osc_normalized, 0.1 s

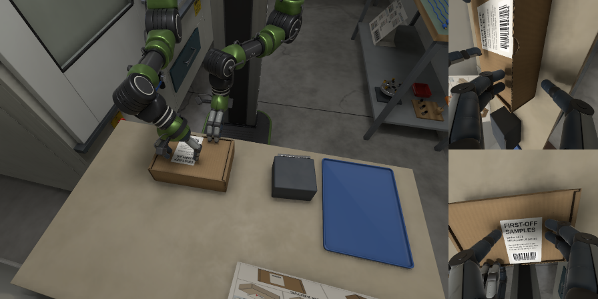R 640 -71 902, 2 -1 -100, -3 -100 1, 72, tips 0 -45 146, 12 43 146, -12 44 147. L 527 11 865, 72 -3 -70, -69 3 -72, 59, tips 0 39 146, 12 -38 147, -12 -38 147. Base. Camera 993 152 1472, -56 -14 -82, -18 98 -4

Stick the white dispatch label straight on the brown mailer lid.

[-0.001, -0.003, -0.024, 0.000, 0.000, 0.000, -0.14, 0.000, 0.000, 0.000, 0.000, 0.000, 0.000, 0.000, 0.000, 0.000, 0.001, 0.001, -0.012, 0.000, 0.000, 0.000, 0.06, 0.000, 0.000, 0.000, 0.000, 0.000, 0.000, 0.000, 0.000, 0.000, 0.000, 0.000, 0.000]
